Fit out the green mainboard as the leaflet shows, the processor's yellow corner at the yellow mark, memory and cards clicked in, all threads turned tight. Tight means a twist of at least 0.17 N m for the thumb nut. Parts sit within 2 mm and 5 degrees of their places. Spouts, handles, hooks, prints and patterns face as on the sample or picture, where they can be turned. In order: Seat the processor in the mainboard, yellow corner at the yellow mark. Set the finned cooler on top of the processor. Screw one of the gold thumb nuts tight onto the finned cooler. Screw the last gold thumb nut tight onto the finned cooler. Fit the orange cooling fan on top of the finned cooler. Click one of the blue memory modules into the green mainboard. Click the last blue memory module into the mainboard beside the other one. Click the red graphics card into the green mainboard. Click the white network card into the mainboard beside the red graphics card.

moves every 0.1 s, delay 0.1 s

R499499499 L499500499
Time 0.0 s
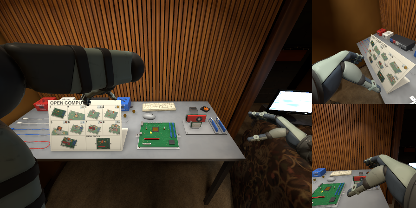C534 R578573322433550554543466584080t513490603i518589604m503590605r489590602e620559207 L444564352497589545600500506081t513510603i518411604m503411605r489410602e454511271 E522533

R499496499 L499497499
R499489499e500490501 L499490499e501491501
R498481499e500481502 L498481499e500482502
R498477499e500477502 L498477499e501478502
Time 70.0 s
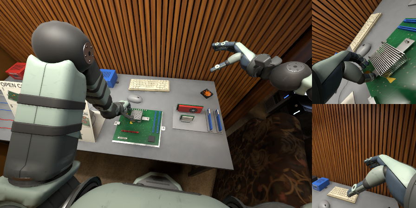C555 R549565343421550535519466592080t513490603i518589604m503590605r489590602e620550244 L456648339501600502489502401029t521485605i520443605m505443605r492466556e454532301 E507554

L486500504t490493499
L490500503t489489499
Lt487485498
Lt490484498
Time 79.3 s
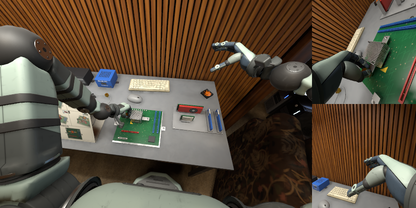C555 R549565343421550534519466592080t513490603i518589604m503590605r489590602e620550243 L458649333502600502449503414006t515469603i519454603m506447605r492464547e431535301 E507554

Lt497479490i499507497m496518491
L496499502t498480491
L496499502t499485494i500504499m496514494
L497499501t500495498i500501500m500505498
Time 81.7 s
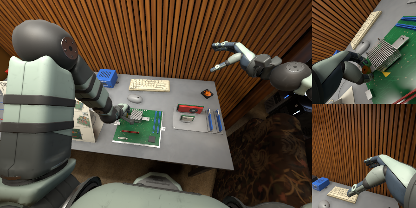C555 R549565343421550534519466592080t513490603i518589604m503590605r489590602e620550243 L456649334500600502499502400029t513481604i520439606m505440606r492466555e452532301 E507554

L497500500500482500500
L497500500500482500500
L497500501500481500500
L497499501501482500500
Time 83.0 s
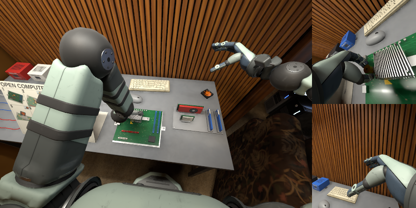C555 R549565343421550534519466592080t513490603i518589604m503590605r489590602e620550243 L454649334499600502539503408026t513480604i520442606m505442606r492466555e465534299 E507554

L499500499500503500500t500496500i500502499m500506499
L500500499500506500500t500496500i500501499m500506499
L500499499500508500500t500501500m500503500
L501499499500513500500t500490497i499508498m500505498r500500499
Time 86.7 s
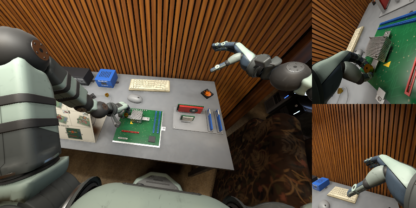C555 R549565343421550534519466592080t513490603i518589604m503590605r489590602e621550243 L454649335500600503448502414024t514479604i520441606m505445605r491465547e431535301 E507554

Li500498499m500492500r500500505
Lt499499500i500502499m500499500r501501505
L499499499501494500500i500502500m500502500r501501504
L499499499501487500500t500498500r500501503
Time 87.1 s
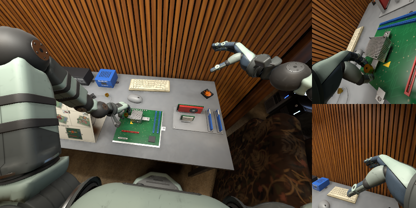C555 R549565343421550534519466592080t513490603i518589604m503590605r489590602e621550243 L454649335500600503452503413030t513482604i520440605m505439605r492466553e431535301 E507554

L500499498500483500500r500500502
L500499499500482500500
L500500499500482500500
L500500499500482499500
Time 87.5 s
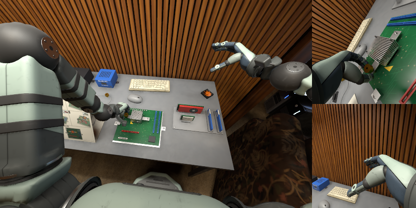C555 R549565343421550534519466592080t513490603i518589604m503590605r489590602e620550243 L454649335499600503476503403028t513481604i520440605m505440605r492466555e440533301 E507554

L499500498500483499500
L499500498500483500500
L499499498500482500500
L500499499500482500500
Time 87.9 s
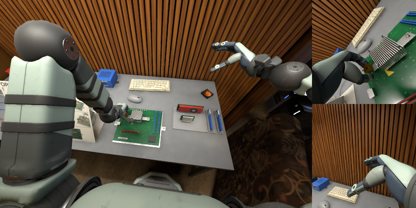C555 R549565343421550534519466592080t513490603i518589604m503590605r489590602e620550243 L454649334499600502502502400028t513481604i520440605m505440605r492466555e451532301 E507554

L500500499500482500500
L500500499500482499500
L499499499500482499500
L499499499500482500500
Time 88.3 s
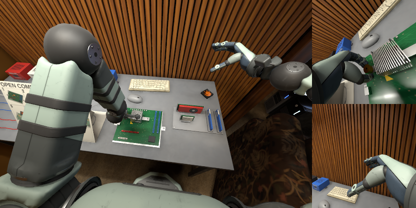C555 R549565343421550534519466592080t513490603i518589604m503590605r489590602e620550243 L454649334499600502529502404028t513481604i520440605m505440605r492466555e462534300 E507554

L499499499501487500500
hold
hold
hold
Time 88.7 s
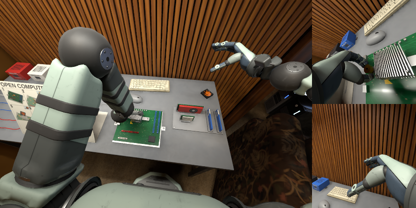C555 R549565343421550534519466592080t513490603i518589604m503590605r489590602e620550243 L454649334499600503540503408028t513481604i520440605m505440605r492466555e465534299 E507554

hold
L499500499500501500500i500502500
L499500499499502500500t500496500i500505500m500504501
L499500499499502499500i500506500
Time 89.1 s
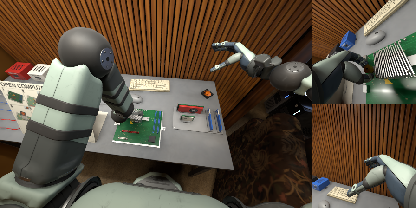C555 R549565343421550534519466592080t513490603i518589604m503590605r489590602e620550243 L454649334498600502538502408026t513480604i520442606m505441605r492466555e465534299 E507554

L499500499500503499500t500496500i500506500m500505500
L499500499501505500500t500496500i500502500m500506500
L500500499500508500500t500501500m500506500
L501500499500513500500i500500499m500505500
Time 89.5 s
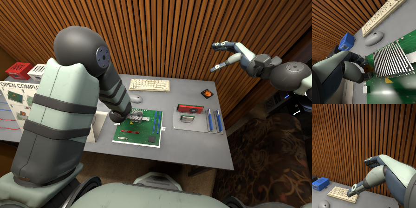C555 R549565343421550534519466592080t513490603i518589604m503590605r489590602e620550243 L454649334499600502531502405019t513477605i520445606m505447606r492466555e463534300 E507554

L501500499500517500500t500494499i500506499m500502499
L502500499500519499500t501482495i499511497m500508496r500500498
L503500499500520499500t503472489i498516494m499512493
L504500499500519499500t503471487i497518493m499513493r500500497
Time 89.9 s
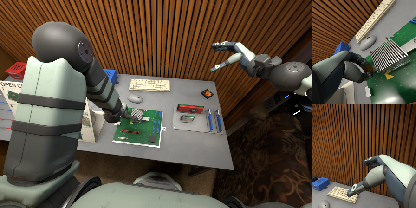C555 R549565343421550534519466592080t513490603i518589604m503590605r489590602e621550243 L455649335499600502504502400015t514476604i520446606m505449605r492466554e452533301 E507554

L505499498500519499500
L506499498500520499500t501473488r500500498
L506499498500520499500t500473488i498518493r500500498
L507499497500520499500t498473488r500500498
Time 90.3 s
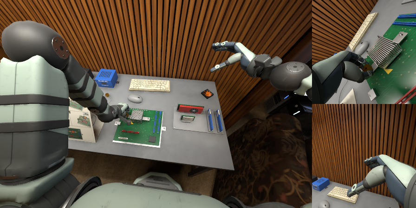C555 R549565343421551534519466592080t513490603i518589604m503590605r489590602e621550243 L455650334500600502476502403013t517474604i520445606m503451604r492466551e440533301 E507554

L508499496500519499500
L509498496499512499500t495474488m502510495r500500498
hold
L509498496t493474488i496519493r500499498
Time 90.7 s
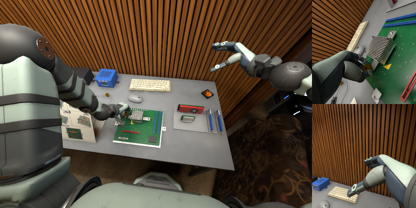C555 R549565343421551534519466592080t513490603i518589604m503590605r489590602e622550243 L456650334500600502461502408013t519474604i521445606m503451604r492466549e436534300 E507554

L509498496500502498500
hold
Lt491474488r500499499
L510499496499503499500
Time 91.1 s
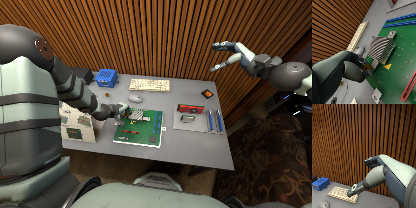C555 R549565343421551534519466592080t513490603i518589604m503590605r489590602e622550243 L455649334500600503461503408013t519474604i520445606m503451604r492465548e435534301 E507554

L510498495499510499500
L510498494499515499500t490474488
L510498494499512499500t498473488i498518494m501511494
hold
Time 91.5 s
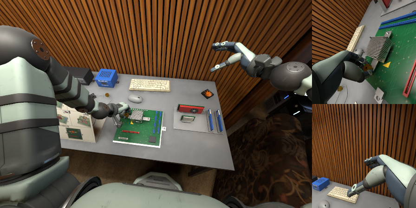C555 R549565343421551534519466592080t513490603i518589604m503590605r489590602e622550242 L456649334500600503449502414013t519474604i520445606m503451604r492464547e432534300 E507554

hold
L511498494499502498500
hold
L510498494t497479492i497513496m501508496
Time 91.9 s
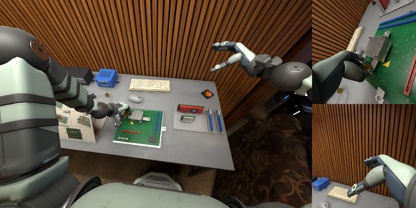C555 R550565343421551534519466592080t513490603i518589604m503590605r489590602e622550242 L456649334500600503449502414012t521473604i522445606m503451604r492464547e432535300 E507554

L505499496499501499500t499493498i499505499m500503499
L500499498499500500500t500501500i500499500m500499500
L499499499
Lt499501500m500499500
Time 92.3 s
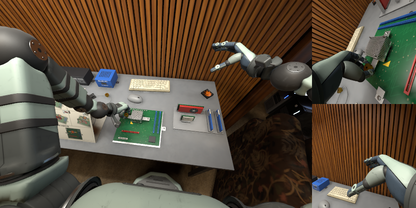C555 R549565343421550534519466592080t513490603i518589604m503590605r489590602e620550243 L454649335500600502449502414016t522475604i522443606m503451604r492464547e430535300 E507554

Li500500499m500498500
Lt499502500i500498500m500496500
Lt496507500i499495499m501490500r500501502
Lt493509500i498494499m501487500r500501504
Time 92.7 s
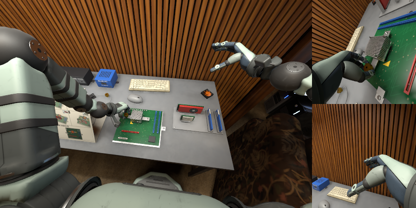C555 R549565343421550534519466592080t513490603i518589604m503590605r489590602e621550243 L454649335500600502448502414022t520478604i522440606m503446604r492465547e430535300 E507554

Lt494506500i499497499m502490500r500501504
L499499499t496501500i499500500m501497500r500501505
L499497499t497503501i500498501m501497501r500501504
L499494499t498506501i500494501m501495501r500500504
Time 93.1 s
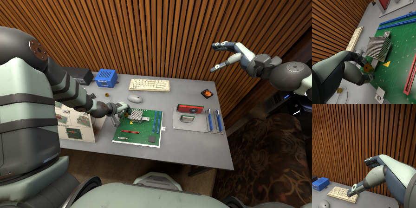C555 R549565343421550534519466592080t513490603i518589604m503590605r489590602e620550243 L454649335500600502448502414034t514484604i520437605m505437605r492466553e430534300 E507554

L498490500501498500500t499507500i500494500m501494500r500500502
L496488502501496501500m500496500
L494488505500492501500
L492491507500489500500
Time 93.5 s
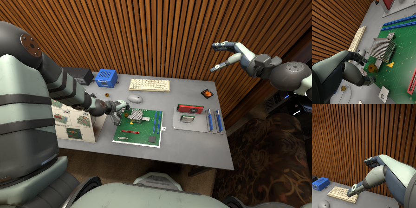C555 R549565343421550534519466592080t513490603i518589604m503590605r489590602e620550243 L453644336499600502454502411046t513490604i520431605m505431605r492466555e432530298 E507554

L490495510501486500500
L488498512501483500500
L488500513501481500500
L488501512500481500500
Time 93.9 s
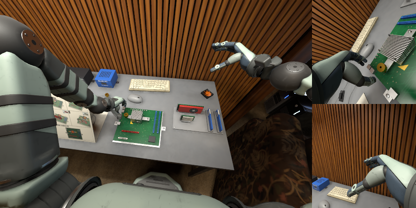C555 R549565343421550534519466592080t513490603i518589604m503590605r489590602e620550243 L448643341499600503478503403047t513491604i520431605m505431605r492466555e436529298 E507554

L488500512500482500500
L488500512500482500500
L488501511500481500500
L488500512501481500500
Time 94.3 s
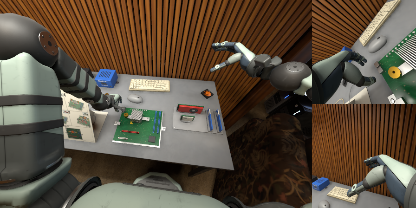C555 R549565343421550534519466592080t513490603i518589604m503590605r489590602e620550243 L443644347498600502505502400047t513491604i520431605m505431605r492466555e442530299 E507554

L487500513501482500500
L487501513501482500500
L486501514501481500500
L485501516500481500500
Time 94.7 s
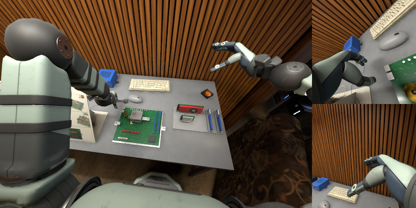C555 R549565343421550534519466592080t513490603i518589604m503590605r489590602e620550243 L437644353497600503533504406047t513491604i520431605m505431605r492466555e446532301 E507554

L483502518500481500500
L481503519501482500500
L480503520501482500500
L479503520500481500500
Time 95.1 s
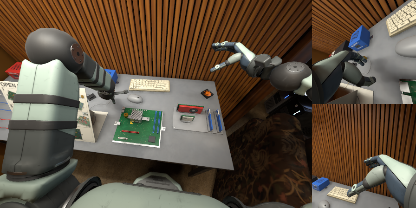C555 R549565343421550535519466592080t513490603i518589604m503590605r489590602e620550243 L429645362497600502558504419047t513491604i520431605m505431605r492466555e447538305 E507554

L480503520500481500500
L480503521501482500500
L480503521501482500500
L480504520501482500500
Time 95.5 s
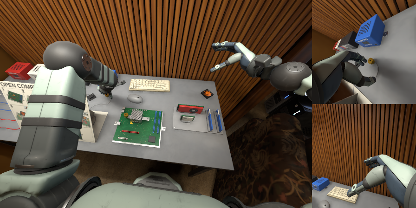C555 R549565343421550535519466592080t513490603i518589604m503590605r489590602e620550243 L420647371496600502579504438047t513491604i520431605m505431605r492466555e447547309 E507554

L482503518500484500500
L485502515500487500500
L489501510501491500500
L494501505501494500500
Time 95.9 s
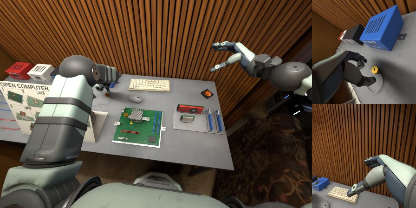C555 R549565343421550534519466592080t513490603i518589604m503590605r489590602e620550243 L414648378496600501589504455047t513491604i520431605m505431605r492466555e447557311 E507554

L497500502
L499499500
hold
L500499499500500500500
hold
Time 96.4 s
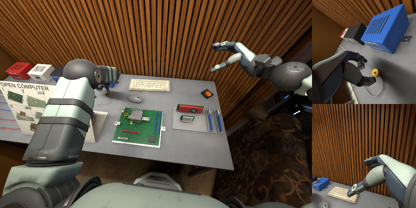C555 R549565343421550535519466592080t513490603i518589604m503590605r489590602e620550243 L414648379496600501591504458047t513491604i520431605m505431605r492466555e447559312 E507554

hold
L499502499t500497500i500502500m500502500
L499505499t500494500i500505500m500505500
L499510498
L499514498t500495500i500505500m500505500
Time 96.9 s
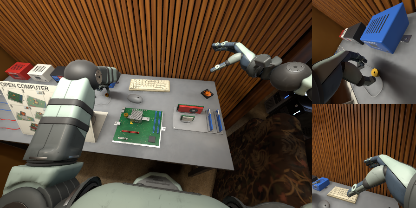C555 R549565343421550534519466592080t513490603i518589604m503590605r489590602e620550243 L414650379496600501591504458040t513487604i520434605m505434605r492466555e447561312 E507554

L499515498t500496500i500505500m500505500
L499515498i500505500m500505500
L499511498t500497500i500505500m500505500
L499507498t500496500i500505500m500505500
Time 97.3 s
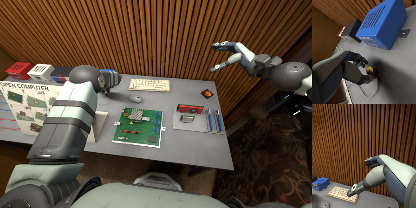C555 R549565343421550534519466592080t513490603i518589604m503590605r489590602e620550243 L413657379496600501591504458030t513483604i520440605m505440605r492466555e447566313 E507554

Li500505500m500505500
Lt500496500i500505500m500505500
Lt500496500i500506500m500505500
Lt499501500i500502500m500505500
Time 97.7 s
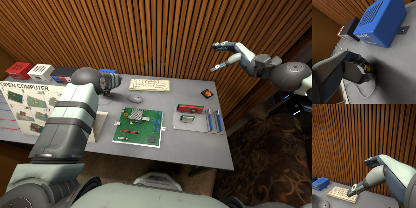C555 R549565343421550534519466592080t513490603i518589604m503590605r489590602e620550243 L413658379496600501591504458021t513479604i520446606m505446605r492466555e447566313 E507554

Lt500499500i499502500m500501500
Lt500492498i499504498m500502498
Lt501484496i499507497m500504497r500500498
Lt502481495i499509497m500507497
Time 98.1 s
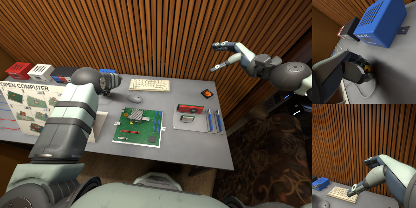C555 R549565343421550534519466592080t513490603i518589604m503590605r489590602e620550243 L413658379496600501591504458019t513479604i520447605m505448605r492466555e447566313 E507554

Lr500500497
hold
Lt501489497i498507498m500505498r500500498
Lr500500498
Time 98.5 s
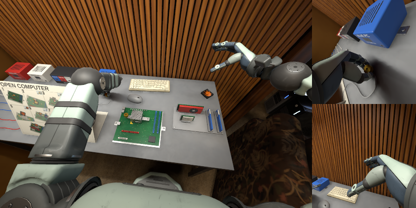C555 R549565343421550534519466592080t513490603i518589604m503590605r489590602e620550243 L413658379496600501591504458017t513477604i521447605m505448605r492466552e447566313 E507554

Lr500500498
Lr500500498
hold
Lm499504498r500499498
L500497499
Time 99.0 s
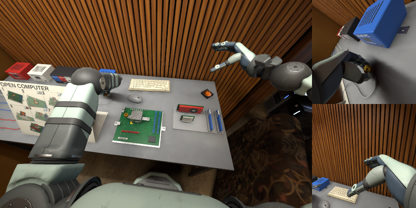C555 R549565343421550534519466592080t513490603i518589604m503590605r489590602e620550243 L413658379496600501591504458017t513478604i520447605m506449605r492466549e447566313 E507554

L500495498
L504490496500501501500
L509486493500504501500r500499499
L517483487500507500500
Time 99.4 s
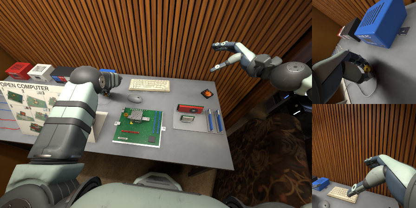C555 R549565343421550534519466592080t513490603i518589604m503590605r489590602e621550243 L415655378495600501590505456017t513478604i520447605m505449605r492465548e448562312 E507554

L525482481500510499500
L533483477500513499500
L538483473500516500500
L541483471500517500500
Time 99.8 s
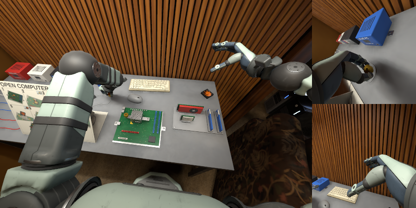C555 R549565343421550534519466592080t513490603i518589604m503590605r489590602e620550243 L427648370496600502581504442017t513478604i520447605m505449605r492464547e452546308 E507554

L541484471499517500500
L540485471499516500500
L540484471500516500500
L540484471500517500500
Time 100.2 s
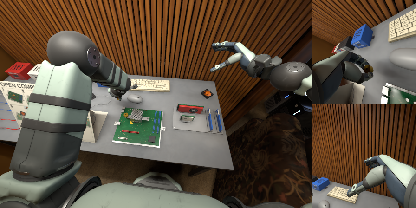C555 R549565343421550534519466592080t513490603i518589604m503590605r489590602e620550243 L445641357497600503564504423017t513478604i520447605m505449605r492464547e459533300 E507554

L540484472499517499500
L541484472499516499500
L540484471500516500500
L540485471500516500500e511484480
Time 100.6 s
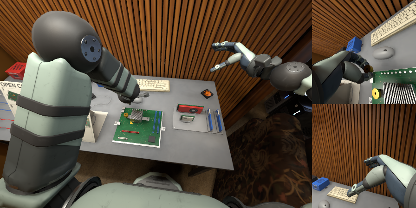C555 R549565343421550534519466592080t513490603i518589604m503590605r489590602e620550243 L464634345498600503542504410017t513478604i520447605m505449605r492464547e467524291 E507554

L539486472499516499500e504487484
L534493476499515499500e505493490
L527503480500512500500e506502500
L519517486500508500500e505514513
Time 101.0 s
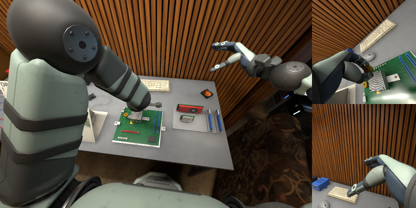C555 R549565343421550534519466592080t513490603i518589604m503590605r489590602e620550244 L480630335498600503520504402017t513478604i520447605m505449605r492464547e469521286 E507554

L512527491500505499500e503524523
L505530495e501528525
L500527498e503526520
L499519499500500500500e502519513
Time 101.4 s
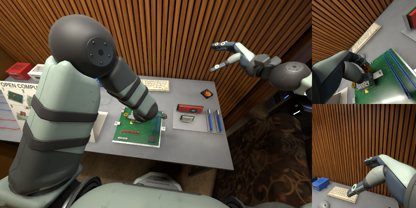C555 R549565343421550534519466592080t513490603i518589604m503590605r489590602e620550243 L485642331499600503514503401017t513478604i520447605m505449605r492464547e471532295 E507554

L499510499t500488497m500503499e499512509
Le498506505
L499500499
hold
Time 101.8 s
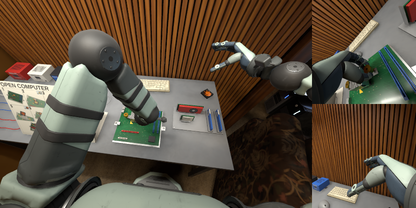C555 R549565343421550535519466592080t513490603i518589604m503590605r489590602e620550243 L485646331499600503514503401017t512477604i520447605m505448605r492464547e470535298 E507554

hold
hold
L499500499500500499500
L499501500500500498500
L499503500
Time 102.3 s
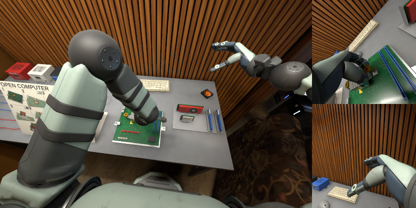C555 R549565343421550534519466592080t513490603i518589604m503590605r489590602e620550243 L485646331500600503514503401017t512477604i520447605m505448605r492464547e470535298 E507554

L499504499
L499504499
L499504499
L499504499
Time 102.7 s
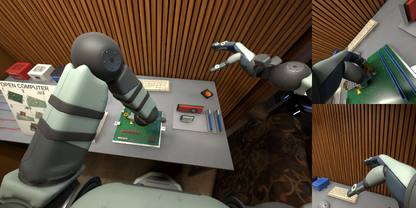C555 R549565343421550534519466592080t513490603i518589604m503590605r489590602e620550243 L485648331500600503514503401017t512477604i520447605m505448605r492464547e470537299 E507554

L499503499
hold
Lt502487497i499509498m500505499
Lt502485496i499510497m500505498
Lt502484495m500506498
L499501499500507500500
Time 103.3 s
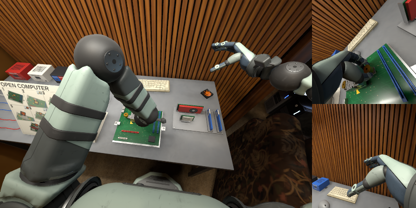C555 R549565343421550534519466592080t513490603i518589604m503590605r489590602e620550243 L485649331500600503514503401016t512477604i521447606m505449605r492464547e470537299 E507554

L499501499500521500500
L499501499500524500500
L499501499500513500500
hold
